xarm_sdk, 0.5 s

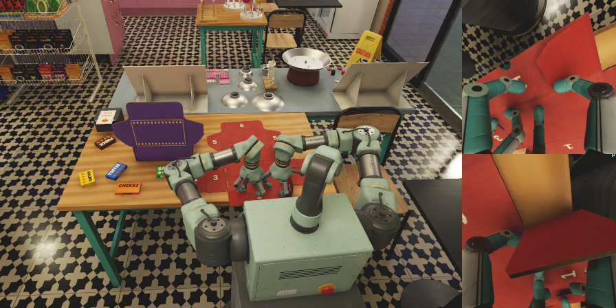R 447 -73 3, 0 1 -100, -66 76 1, 46, tips 0 -31 133, 27 15 133, -27 16 133. L 439 40 15, 0 -6 -100, -1 100 -6, 47, tips 0 33 133, 27 -16 133, -27 -15 133. Base. Camera -390 232 985, 73 -9 -67, -11 -99 1
right.set_servo_cartesian([447.4, -73.3, 2.6, 179.6, 0.4, -139.1])
right.set_gripper_position(277)
right.move_thumb(0.0, -31.1, 132.6)
right.move_index(27.0, 15.0, 132.5)
right.move_middle(-27.3, 15.6, 132.8)
left.set_servo_cartesian([438.5, 39.9, 14.5, -176.4, -0.1, -179.2])
left.set_gripper_position(284)
left.move_thumb(0.0, 32.9, 132.9)
left.move_index(27.0, -16.1, 132.9)
left.move_middle(-26.7, -15.4, 132.5)
base.move(0.0, 0.0, 0.0)

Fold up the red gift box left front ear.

right.set_servo_cartesian([446.8, -75.9, 3.8, 179.8, -0.1, -139.3])
right.set_gripper_position(297)
right.move_thumb(0.0, -33.0, 134.5)
right.move_index(28.0, 20.0, 136.5)
right.move_middle(-26.3, 14.6, 134.8)
left.set_servo_cartesian([436.2, 75.5, 73.7, -172.5, -0.2, -179.6])
left.set_gripper_position(278)
left.move_thumb(0.0, 31.6, 134.4)
left.move_index(26.8, -16.0, 132.9)
left.move_middle(-27.4, -15.3, 133.2)
base.move(0.0, 0.1, 0.0)
